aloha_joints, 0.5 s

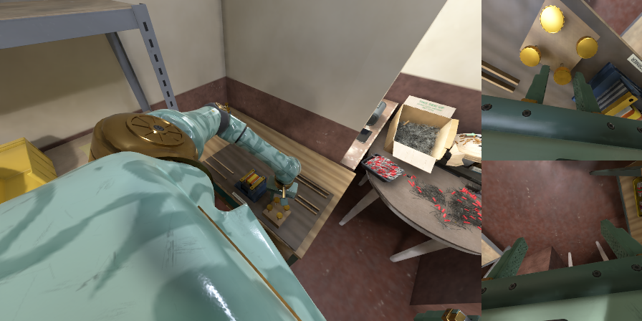R joints 78 47 -94 118 106 -100 103, 371 -187 1086, 0 -1 -100, 0 100 -1, 110. L joints 56 52 -95 94 83 -71 108, 380 297 905, 0 0 -100, -62 79 0, 36. Torso joints 511. Base. Head 60 48. Camera 63 68 1548, 34 58 -74, 86 -51 0
[0.986, 0.904, -1.660, 1.646, 1.445, -1.241, 1.892, 0.33, 1.368, 0.818, -1.632, 2.064, 1.855, -1.744, 1.802, 1.00, 0.511, 0.000, 0.000, 0.000, 1.039, 0.835]

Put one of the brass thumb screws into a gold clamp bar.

[0.897, 0.904, -1.536, 1.644, 1.431, -1.304, 1.881, 0.00, 1.368, 0.818, -1.633, 2.064, 1.855, -1.744, 1.803, 1.00, 0.511, 0.000, 0.000, 0.000, 1.038, 0.835]
